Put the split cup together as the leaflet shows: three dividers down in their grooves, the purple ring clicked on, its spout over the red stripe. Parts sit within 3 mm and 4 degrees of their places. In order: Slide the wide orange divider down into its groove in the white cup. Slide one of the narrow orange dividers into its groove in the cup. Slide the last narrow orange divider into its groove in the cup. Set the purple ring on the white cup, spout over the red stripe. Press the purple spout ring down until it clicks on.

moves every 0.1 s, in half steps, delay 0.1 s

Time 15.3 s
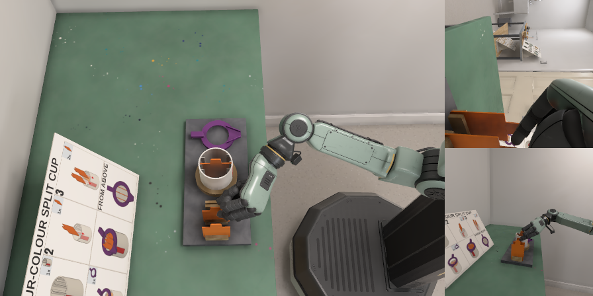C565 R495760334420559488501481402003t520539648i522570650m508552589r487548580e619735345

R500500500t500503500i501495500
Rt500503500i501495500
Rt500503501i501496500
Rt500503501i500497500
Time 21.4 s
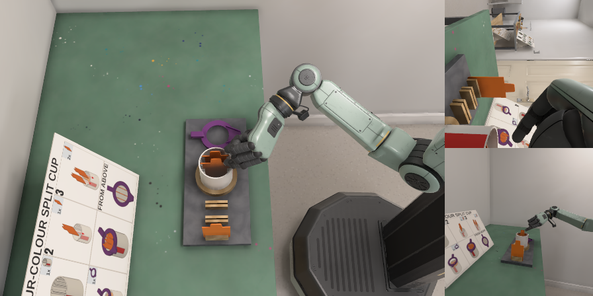C565 R500754364419558491495478403013t520534649i521578650m508553582r487549574e613735349

R501498391503494500500t500498500m500500503
R502496393500494500500t500501500r500500502
R502498399500494500500t500502500m499500503
R503500408502494501500
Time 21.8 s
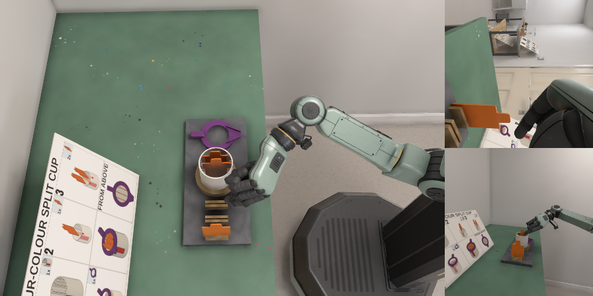C565 R500753340420559490498480402020t519528649i520582650m508553586r487548579e622735344

R503498429502496501500m500500502
R502498454m500500502
R500498479
hold
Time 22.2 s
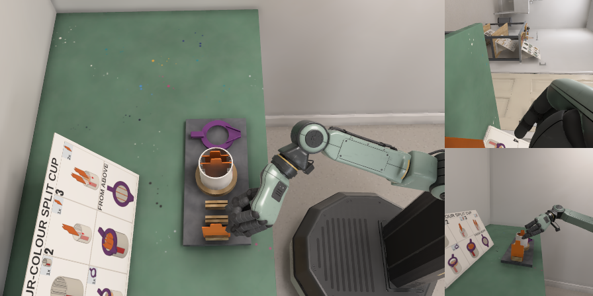C565 R501753324420559489500482402019t520530649i520582650m508553588r487549580e626735344

Rm500500501
hold
R498502499t500502500
R496506499t500505500i500496500
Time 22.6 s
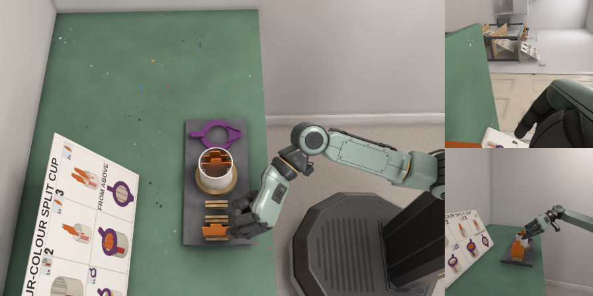C565 R501753324420559488501482402018t520530649i520582650m508553589r487549580e626735344

R493510499t500505500
R490514499t500505500
R487518500t500505500i501496500
R484522500i500496500
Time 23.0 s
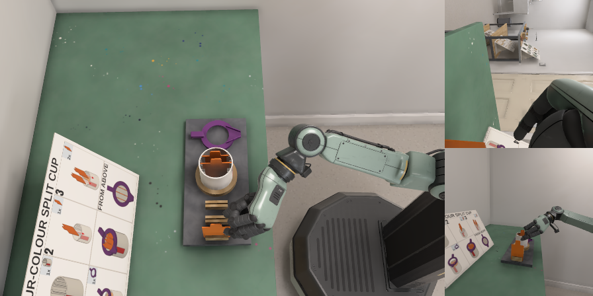C565 R499755323420559488501482402011t520535649i520579650m508553590r487549580e625735344

R484522500t499504500i500496500
R489516498t500505500i500496500
R493512499t500505500i501496500
Rt500505500i500496500
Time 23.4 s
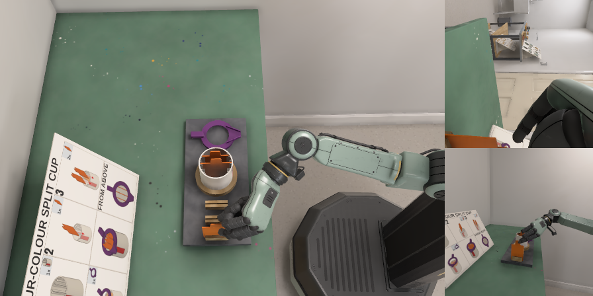C565 R496759323420559488501481402004t519541649i521574650m508553590r487549580e623735345

Rt500505500i501496500
R500500500t500505500i500496500
Rt500505500i501496501
Ri500496500
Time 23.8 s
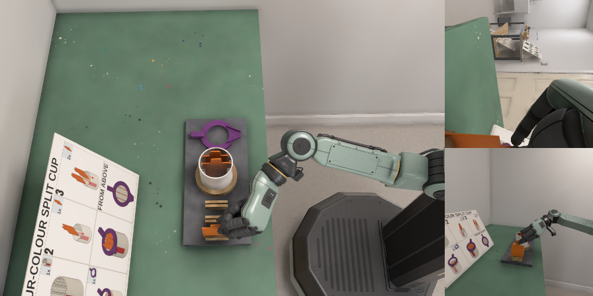C565 R496760323420559488501481402000t520547649i522569650m508553590r487549580e622735345

Ri501494500
Rt500504498i500496498
Rt501509497i501493497m500500497r500500498
Rt501513496i501490496m500499496r500500496
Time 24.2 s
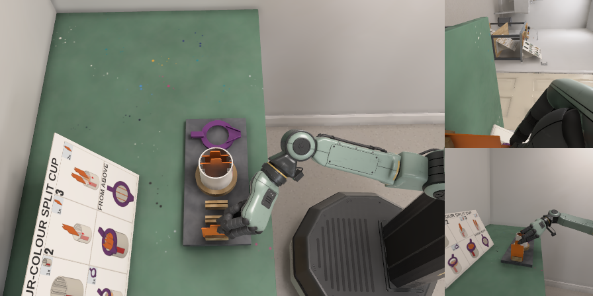C565 R496760323420559488501481402000t519548649i522566651m508553590r487549580e622735345

Rt501511496i502490496
Rm500500496r500500496
Ri502489496m500500496r500500497
R500496500m500500496r500500497
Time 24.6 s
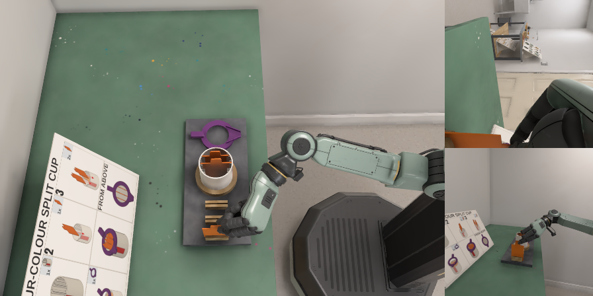C565 R496760323420559488501481402000t519550648i522567650m508552585r487549575e622735345

R500486500m500500496r500501497
R499470502
R499446502m500500496r500501497
R499426504
